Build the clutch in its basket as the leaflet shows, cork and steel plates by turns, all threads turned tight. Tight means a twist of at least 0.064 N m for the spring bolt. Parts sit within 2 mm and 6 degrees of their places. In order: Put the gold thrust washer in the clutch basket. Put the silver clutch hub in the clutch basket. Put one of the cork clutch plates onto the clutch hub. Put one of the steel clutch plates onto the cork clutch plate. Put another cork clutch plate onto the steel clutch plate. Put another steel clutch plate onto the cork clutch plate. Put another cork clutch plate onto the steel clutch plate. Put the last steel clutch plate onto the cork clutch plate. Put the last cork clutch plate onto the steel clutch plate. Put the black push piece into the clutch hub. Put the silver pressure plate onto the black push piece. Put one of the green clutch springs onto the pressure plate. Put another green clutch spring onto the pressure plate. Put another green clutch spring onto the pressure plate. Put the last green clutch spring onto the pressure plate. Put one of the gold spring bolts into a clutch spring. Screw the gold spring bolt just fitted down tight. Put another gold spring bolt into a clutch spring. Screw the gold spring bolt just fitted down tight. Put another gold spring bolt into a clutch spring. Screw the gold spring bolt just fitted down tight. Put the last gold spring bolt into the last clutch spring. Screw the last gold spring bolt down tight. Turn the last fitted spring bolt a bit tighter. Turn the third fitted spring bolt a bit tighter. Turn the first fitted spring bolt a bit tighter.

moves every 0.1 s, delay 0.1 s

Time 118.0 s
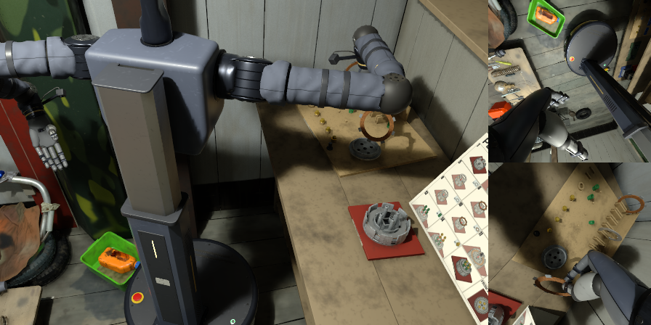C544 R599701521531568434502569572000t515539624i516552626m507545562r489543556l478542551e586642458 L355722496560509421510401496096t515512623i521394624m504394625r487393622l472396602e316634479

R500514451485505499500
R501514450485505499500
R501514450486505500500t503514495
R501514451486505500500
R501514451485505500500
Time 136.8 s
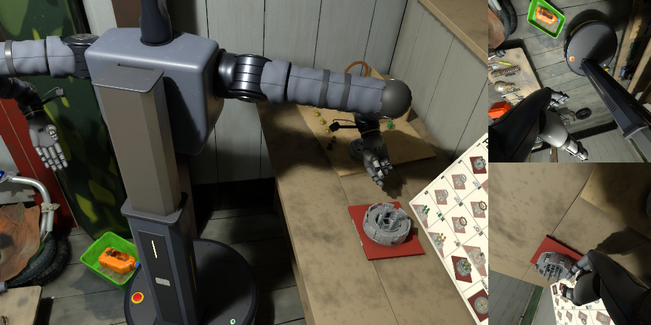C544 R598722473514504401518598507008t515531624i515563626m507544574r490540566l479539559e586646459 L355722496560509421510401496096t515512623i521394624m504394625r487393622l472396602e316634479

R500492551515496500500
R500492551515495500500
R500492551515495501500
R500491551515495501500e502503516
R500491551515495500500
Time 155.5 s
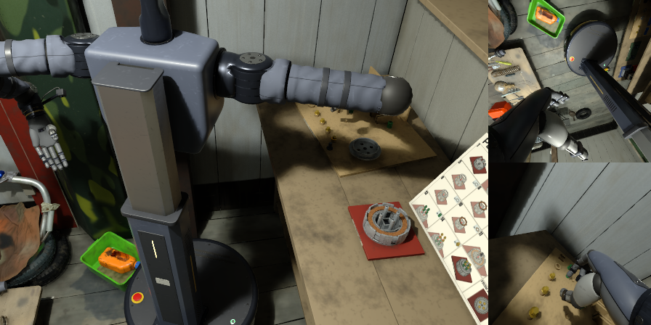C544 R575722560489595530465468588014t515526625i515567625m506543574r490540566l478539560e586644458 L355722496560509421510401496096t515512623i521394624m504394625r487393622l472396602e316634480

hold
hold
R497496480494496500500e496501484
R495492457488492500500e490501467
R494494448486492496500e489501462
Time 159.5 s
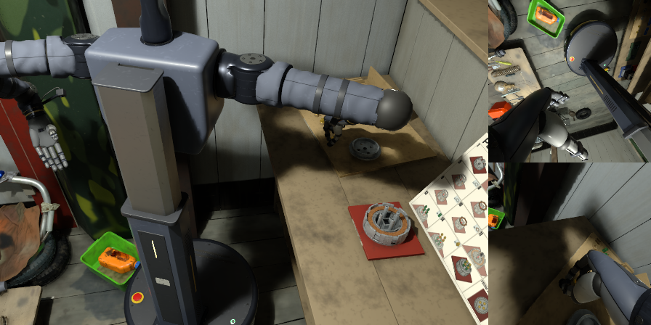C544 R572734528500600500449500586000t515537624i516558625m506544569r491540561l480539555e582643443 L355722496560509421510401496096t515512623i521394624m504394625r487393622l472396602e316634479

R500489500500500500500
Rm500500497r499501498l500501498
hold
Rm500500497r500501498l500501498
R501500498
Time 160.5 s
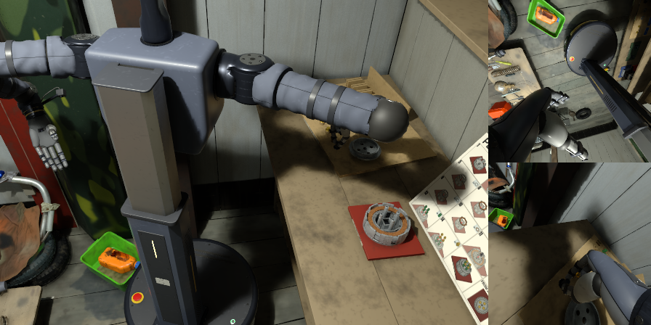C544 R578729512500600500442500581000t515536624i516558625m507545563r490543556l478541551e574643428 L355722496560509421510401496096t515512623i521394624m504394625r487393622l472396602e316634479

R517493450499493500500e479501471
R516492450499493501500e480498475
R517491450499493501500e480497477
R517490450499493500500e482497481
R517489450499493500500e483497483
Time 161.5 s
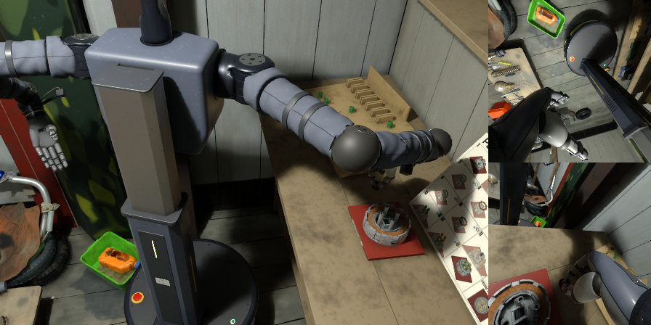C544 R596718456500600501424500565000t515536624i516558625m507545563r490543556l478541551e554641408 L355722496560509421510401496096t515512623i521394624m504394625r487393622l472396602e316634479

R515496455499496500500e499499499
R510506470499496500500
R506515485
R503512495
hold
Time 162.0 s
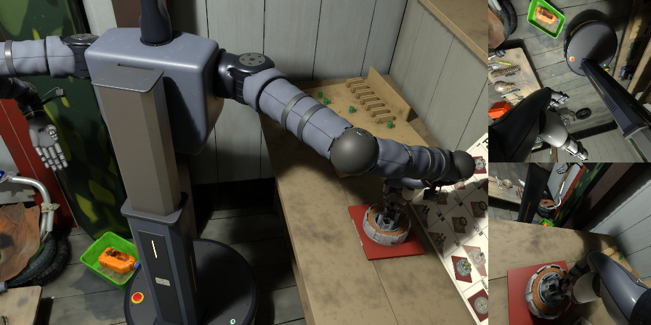C544 R601721442500600501421499561000t515536624i516558625m507545563r490543556l478541551e555642408 L355722496560509421510401496096t515512623i521394624m504394625r487393622l472396602e316634479

hold
hold
R500507501
R500516501499500500500
R500519500
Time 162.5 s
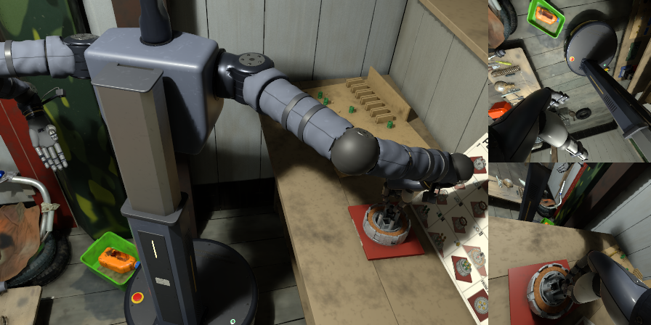C544 R601725442500600500421500561000t515536624i516558625m507545563r490543556l478541551e556643409 L355722496560509421510401496096t515512623i521394624m504394625r487393622l472396602e316634479

R500517500
R500512500
R500508500
R500507500e499507500
R500506500
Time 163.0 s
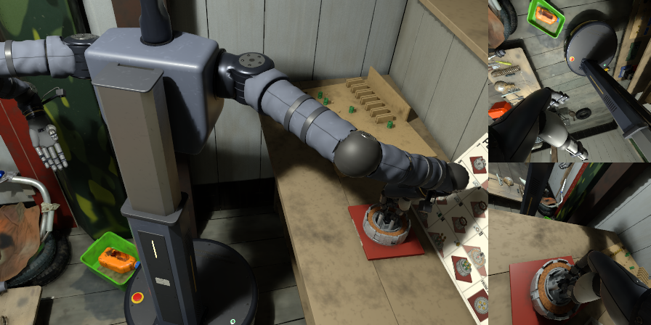C544 R601732442500600499421500561000t515536624i516558625m507545563r490543556l478541551e557647410 L355722496560509421510401496096t515512623i521394624m504394625r487393622l472396602e316634479

R500504500
R500501500
hold
hold
Rt501507498i501493498
Rt500499500i500499500
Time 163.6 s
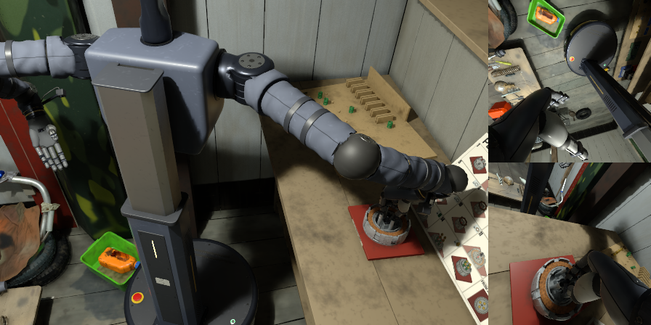C544 R601733442500600499421500561000t515536624i516558625m507545563r490543556l478541551e557648410 L355722496560509421510401496096t515512623i521394624m504394625r487393622l472396602e316634479

Rt500498500i500501500
Rt500497500i500502500
Rt500497500i499504500
hold
Rt500498500m500500502r500498502l500499502
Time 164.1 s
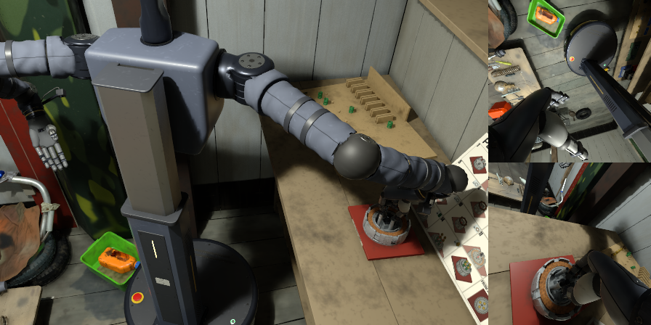C544 R601733442500600499421500561006t515532624i515562625m507545563r490543556l478541551e557648410 L355722496560509421510401496096t515512623i521394624m504394625r487393622l472396602e316634479

Ri500501500m500500504r500498506l501498505
R500497500m500499504r500500505l500499504
R500490500m500499507r500500503l501498503
R500484500m500500505r500500502l501499504
R500479500m500501504r500500502
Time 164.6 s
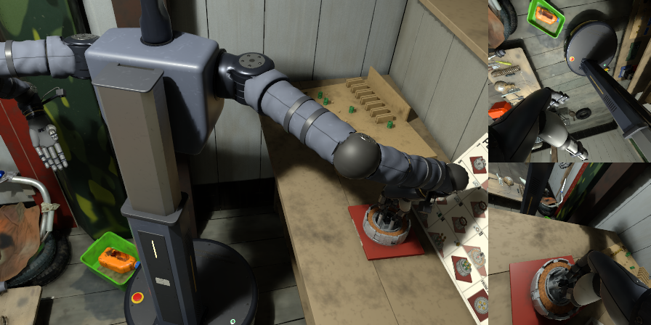C544 R601730442500600499421500561007t515531624i515563626m507544570r490541561l478539556e557645409 L355722496560509421510401496096t515512623i521394624m504394625r487393622l472396602e316634479

R499478500m500500502r500500502l500501503
R499481500m499500502r500500502
R500487500r500500502
Rm500500502
Rr500499501
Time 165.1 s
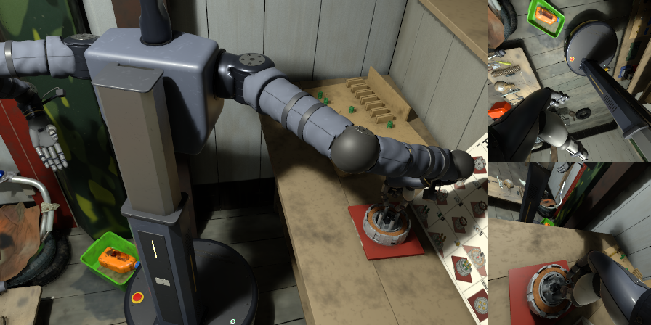C544 R601720442500600499421501561008t515531624i515563626m506544573r490541565l478539560e555641408 L355722496560509421510401496096t515512623i521394624m504394625r487393622l472396602e316634479

Rr500499501
R500500500
Rt500498501i500502501m500500501
Rt500489502i500513502m499501509
Rt500475502i502526502m498511532
Rt501466499i505533499m497540546
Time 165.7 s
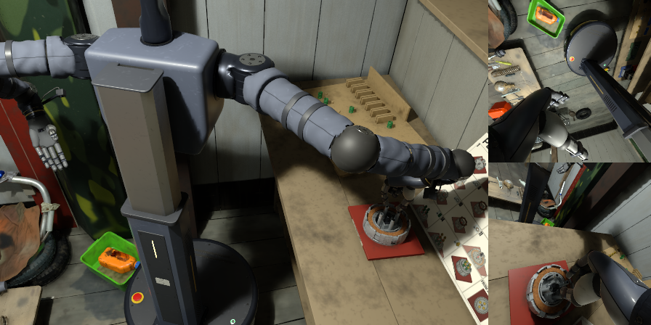C544 R601720442500600499421500561019t514524626i515572627m506544581r490540566l478539560e555641408 L355722496560509421510401496096t515512623i521394624m504394625r487393622l472396602e316634479

Rt501469497i507527497m500559537
Ri506516496m502542516
Rm503523501
Rm501510499
hold
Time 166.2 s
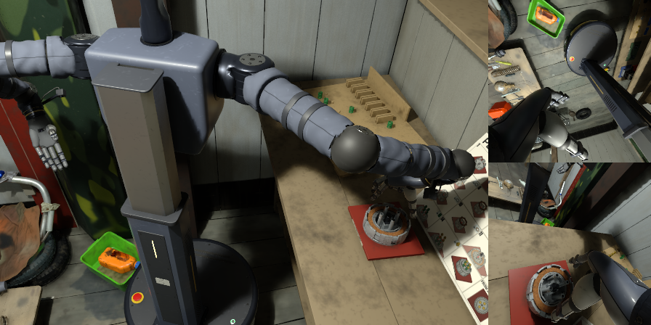C544 R601720442500600499421500561096t515489623i523602625m506602625r490540566l478539560e555641408 L355722496560509421510401496096t515512623i521394624m504394625r487393622l472396602e316634479

R500499502
R499496511500497500500
R498493523500493500500e507501505
R498490535500489500500
R498488543500487500500
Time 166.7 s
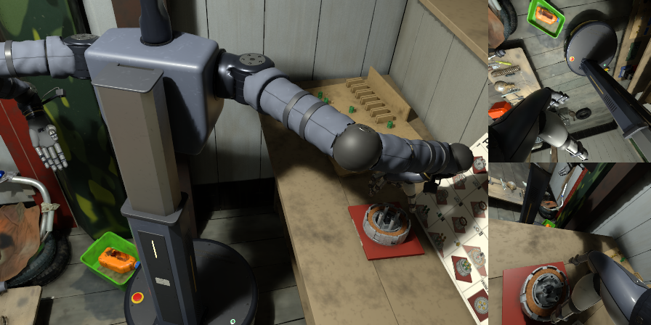C544 R600718449500600499417500555096t515488623i523602625m506607625r490540566l478539560e558640411 L355722496560509421510401496096t515512623i521394624m504394625r487393622l472396602e316634479

R497488547500486501500
R497490549500485501500e522502522
R498493550501484500500e523504526
R499495551501484500500e525502531
R499499550500484500500e527505536
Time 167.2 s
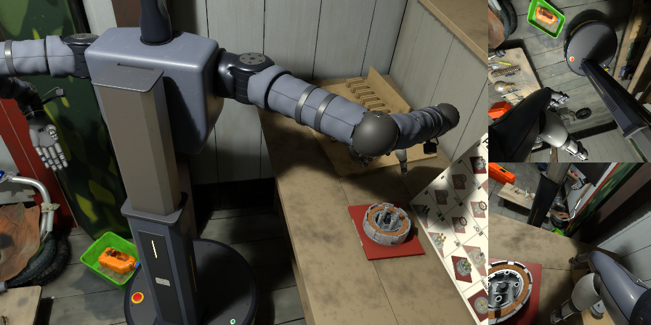C544 R599713476500600500404500529096t515488623i523602625m506607625r490540566l478539560e571640425 L355722496560509421510401496096t515512623i521394624m504394625r487393622l472396602e316634479

R501503550500484500500
R502507550500484500500
R503510550500484500500
R504513549501483500500
R504516547501483500500
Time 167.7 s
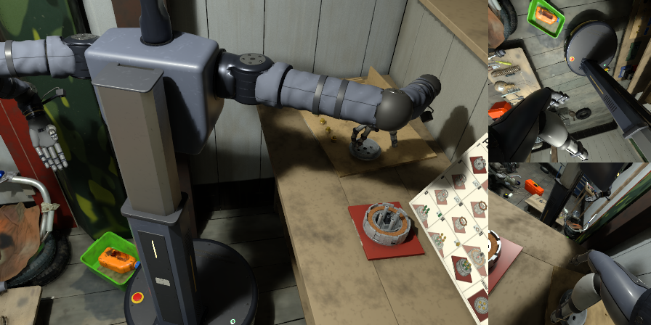C544 R600716504499600499400499498096t515488623i523602625m506607625r490540566l478539560e584643452 L355722496560509421510401496096t515512623i521394624m504394625r487393622l472396602e316634479

R505518544500485499500
R505519539500486499500
R503519526500490499500
R502518513501495499500
R501511504501498500500
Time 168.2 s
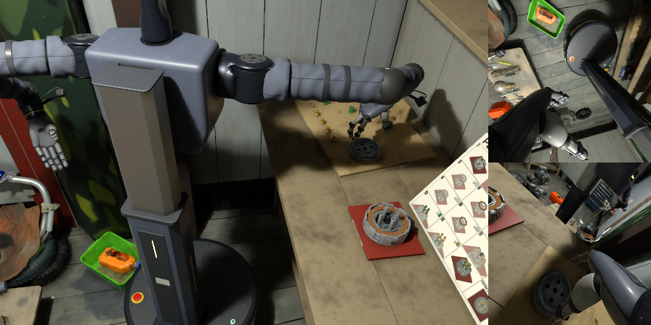C544 R602726524500600499404500473096t515488623i523602625m506607625r490540566l478539560e587647475 L355722496560509421510401497096t515512623i521394624m504394625r487393622l472396602e316634479

R500503500
hold
hold
hold
R500507500
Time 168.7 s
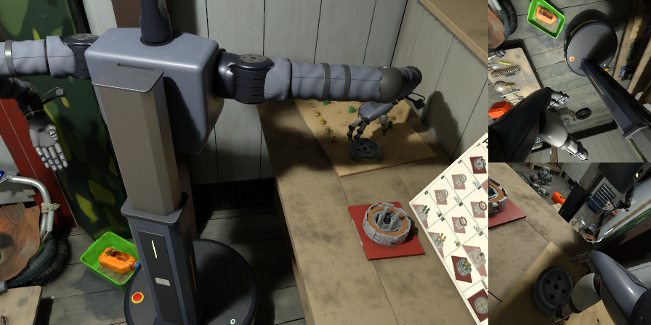C544 R602728524500600500404500472096t515488623i523602625m506607625r490540566l478539560e587648476 L355722496560509421510401496096t515512623i521394624m504394625r487393622l472396602e316634479

R500515500500500499500
R500519500
R500519500e499504509
R500516500e499503509
R500512500
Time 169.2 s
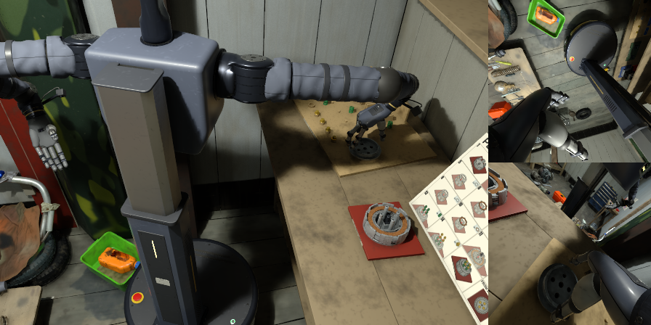C544 R602737524500600500404500472096t515488623i523602625m506607625r490540566l478539560e587650480 L355722496560509421510401496096t515512623i521394624m504394625r487393622l472396602e316634479

hold
hold
R501500500
hold
hold
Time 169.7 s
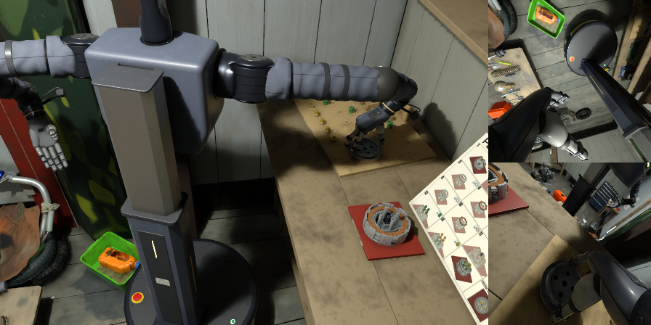C544 R602739524500600500404500472096t515488623i523602625m506607625r490540566l478539560e586651481 L355722496560509421510401496096t515512623i521394624m504394625r487393622l472396602e316634479

Rt500502501i501501500m500498501
Rt500509501i501497500m500494500
hold
Rt500506501i500496500m500495500
Rt500499501i500496500m500494501
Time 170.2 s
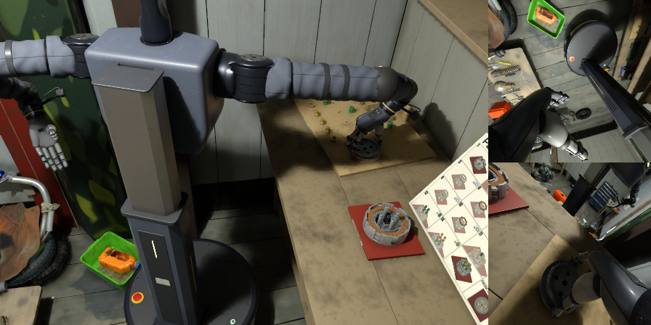C544 R602739524500600500404500472090t515495624i524599626m506601625r490540566l478539560e586651481 L355722496560509421510401496096t515512623i521394624m504394625r487393622l472396602e316634479

Rt500497500i500496500m500495500
Ri500501500m500495500
Rm500495500
Ri500499500m500499500
Rt500514503i499491501m500493500r500500499l500500499
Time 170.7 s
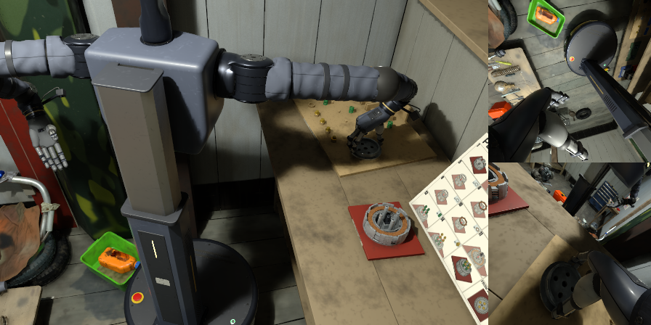C544 R602739524500600500404500472089t515492624i524598626m506595625r490540566l478539560e586651481 L355722496560509421510401496096t515512623i521394624m504394625r487393622l472396602e316634479

Rt500529503i499484501m500487499r500500497l501500497
Rt501538502i499482501m500482498
Rm500482498r500500497l501501497
Rt501537500i499482500m500481498r500500497
Rl500500498
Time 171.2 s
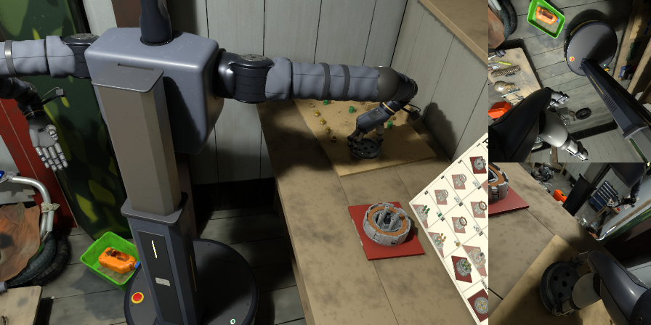C544 R602739524501600500404501472082t516496625i524594626m506594625r490540562l479540556e586651481 L355722496560509421510401496096t515512623i521394624m504394625r487393622l472396602e316634479

R499495500r500500497l500500498
R499487500
R500481500r500501497l500501498
R500479500
R500484500
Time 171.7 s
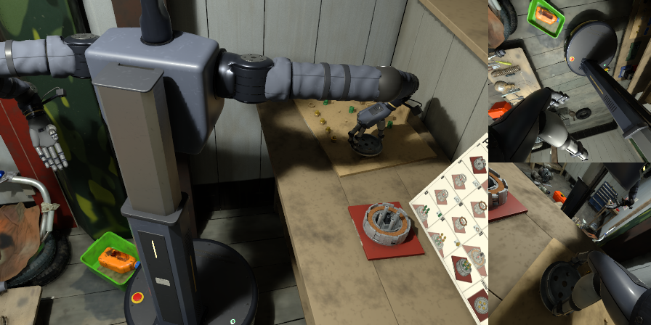C544 R602732524501600500404501472082t516496625i524593626m506594625r490541558l478541553e587648478 L355722496560509421510401496096t515512623i521394624m504394625r487393622l472396602e316634479

R500493500i498482500r500501499l500501498
R500498500
hold
Rr500501499
R499498495500498500500
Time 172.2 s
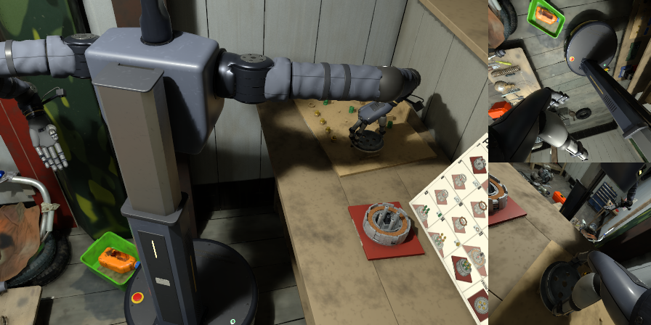C544 R602730524500600500404500472082t516496625i524593626m506594625r490542557l478542551e587648477 L355722496560509421510401496096t515512623i521394624m504394625r487393622l472396602e316634479

R499497487500494500500
R500496477500489500500
R500494470500486500500
R499493467500484500500
R499493466500483500500
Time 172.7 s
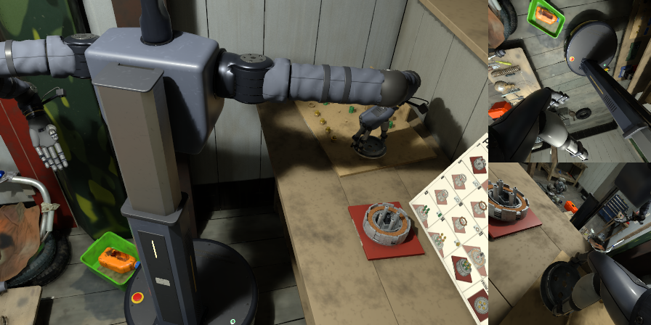C544 R602728511501600500412501452082t516496625i524593626m506594625r490542556l478542551e587645467 L355722496560509421510401496096t515512623i521394624m504394625r487393622l472396602e316634479

R499493465500483500500
R499493465500483500500
R499493465500483500500
R499494465499483500500
R500494465499483500500e491497472
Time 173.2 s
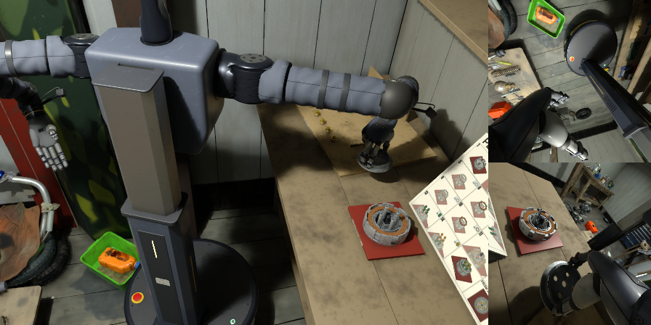C544 R601725492501600501433501426082t516496625i524593626m506594625r490542556l478542551e584642451 L355722496560509421510401496096t515512623i521394624m504394625r487393622l472396602e316634479

R500493465500483500500e491497469
R499493465500483500500e489496469
R499493465500483500500e487496470
R499494465500483500500t500536500r499501500e485495471
R499493466499483500500e483492470
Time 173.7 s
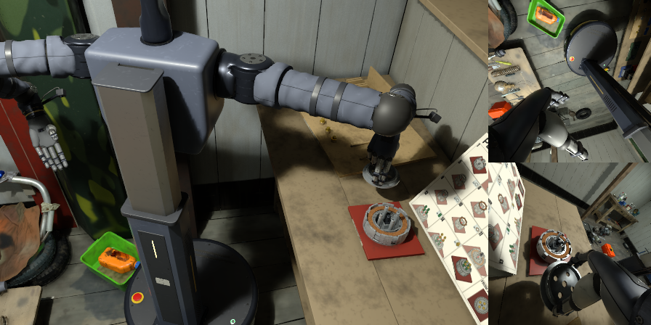C544 R601722474500600502458502409082t516496625i524593626m506594625r490542556l478542551e579641437 L355722496560509421510401496096t515512623i521394624m504394625r487393622l472396602e316634479

R499493465499483500500e482491472
R499493465500483500500e479490471
R499493465500483500500e477489471
R499493465500484500500e476488473
R499494466500484499500e476486477
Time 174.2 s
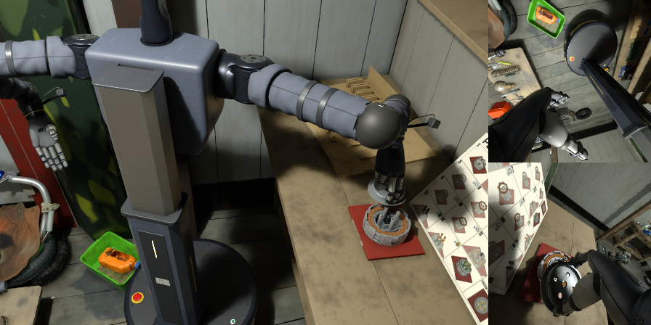C544 R601718454500600502490502401082t515496625i524593626m506594625r490543556l478542551e568636420 L355722496560509421510401496096t515512623i521394624m504394625r487393622l472396602e316634479

R499495468499484499500e475485478
R500501475500488500500e482491486
R500511486500493500500e493498494
R500512495
R500506499
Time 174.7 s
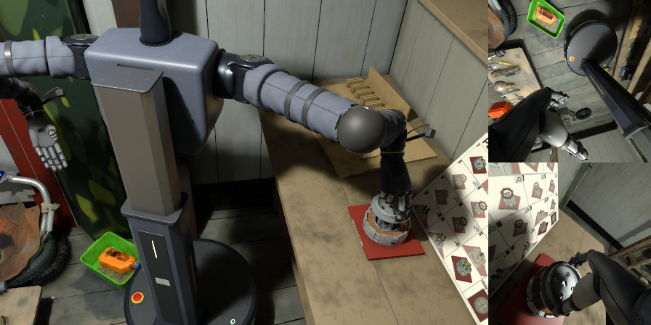C544 R601720441500600501512501401082t515496625i524593626m506594625r490543556l478542551e557630411 L355722496560509421510401496096t515512623i521394624m504394625r487393622l472396602e316634479

R500501500
Rt502535500i498481500
hold
hold
R501503500
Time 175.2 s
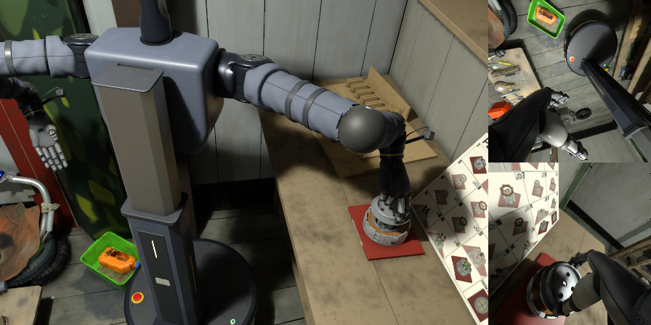C544 R601721441500600501512501401082t515496625i524593626m506593625r490543556l478542551e558631411 L355722496560509421510401496096t515512623i521394624m504394625r487393622l472396602e316634479

R501507500
R500508501
R499506500
R500505500
R500504500500499500500
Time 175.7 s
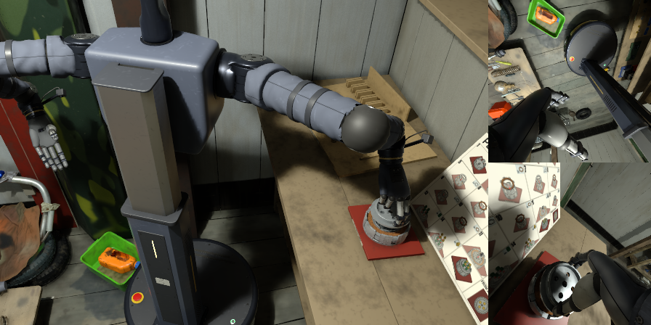C544 R601725441500600501512501401082t515496625i524593626m506593625r490543556l478542551e559631412 L355722496560509421510401496096t515512623i521394624m504394625r487393622l472396602e316634479

hold
hold
hold
R500506500
R500513500
R500513500e504507503
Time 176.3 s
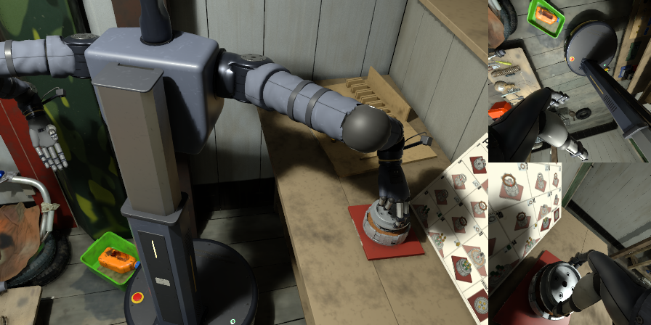C544 R601727441500600501513501401082t515496625i524593626m506593625r490543556l478542551e561632414 L355722496560509421510401496096t515512623i521394624m504394625r487393622l472396602e316634479

R500511500
R499508500
R499505500
R500503500
hold
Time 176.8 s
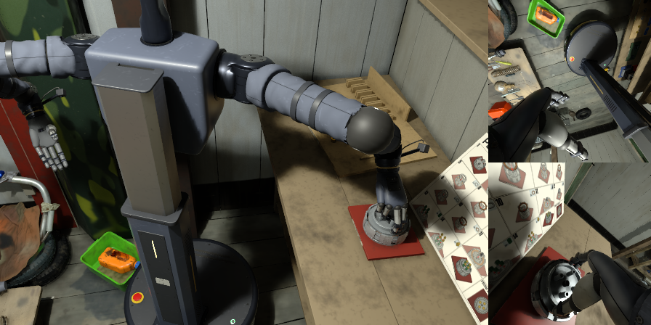C544 R601733441500600501513501401082t515496625i524593626m506593625r490543556l478542551e562634415 L355722496560509421510401496096t515512623i521394624m504394625r487393622l472396602e316634479

hold
Rt501526502i499486501m500486499
Rt500509501i500495500m500495500
Rt500499500i500501500m500501500
Rt500498500i500502500m500502500
Rt500498500i500503500m500503500
Rt500498499i500504500m500504500
hold
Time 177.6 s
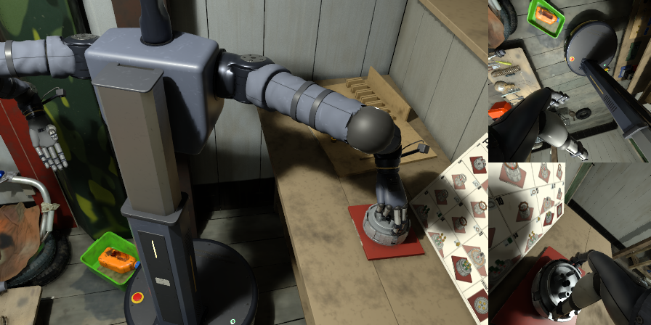C544 R601733441500600501513501401089t515492624i524596625m506596625r490543556l478542551e562634415 L355722496560509421510401496096t515512623i521394624m504394625r487393622l472396602e316634479

Ri500503500m500504500r500500501l500500501
Ri500504500m500504500r500498503l500498504
Rt500500501r500499503l500499503
Rm500504500
Rr500500502l501500502
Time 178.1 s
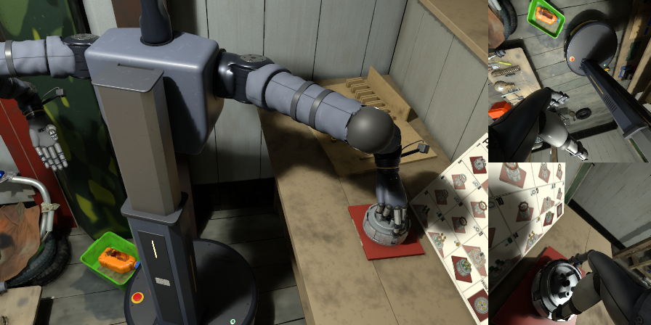C544 R601733441500600501513501401096t515490624i524603625m506600626r490542559l478541554e562634415 L355722496560509421510401496096t515512623i521394624m504394625r487393622l472396602e316634479

Rm501505500
R500494499r500500502
R500487499m501505499r500500502l500500501
R500481500m500501499r500499503l500499502
R499478501m500499500r500499503l501499503e491494493
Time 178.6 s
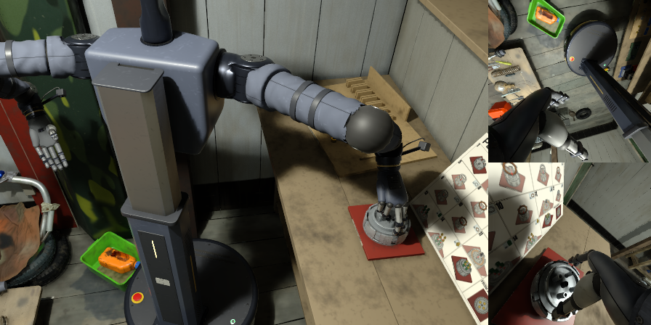C544 R601729441500600501513501401096t515492624i524603625m507605625r490542562l478540556e560632413 L355722496560509421510401496096t515512623i521394624m504394625r487393622l472396602e316634479

R500479500m500498500r500499503e491496493
R500483500
R500491500l500500501
hold
hold
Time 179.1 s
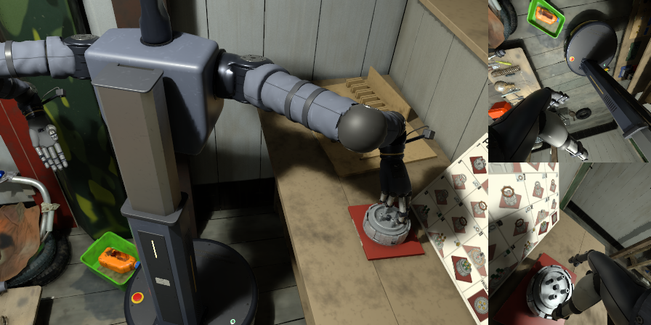C544 R601720441500600501513501401096t515491624i524603625m507603625r490540566l479539559e557630411 L355722496560509421510401496096t515512623i521394624m504394625r487393622l472396602e316634479

hold
Rt500499500i499501500m499493500
Rt500498500i496502499m498469494
Rt500498500i493502499m499448472
Rt500498499i493503498m500453455
Rm503476463
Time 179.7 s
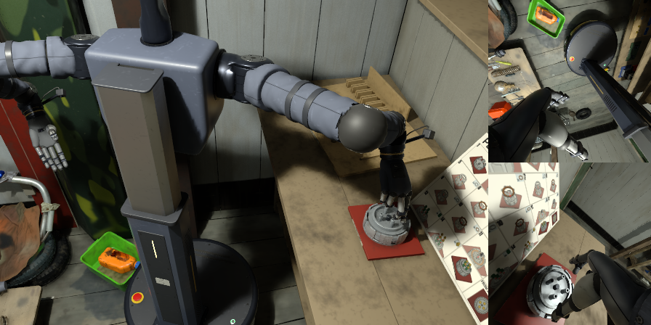C544 R601720441500600501513501401075t515490624i518603625m503557606r490540566l478539559e557630411 L355722496560509421510401496096t515512623i521394624m504394625r487393622l472396602e316634479

hold
Rm500498493
Rm500500495
hold
R502500506500498500500t500514501i500493500
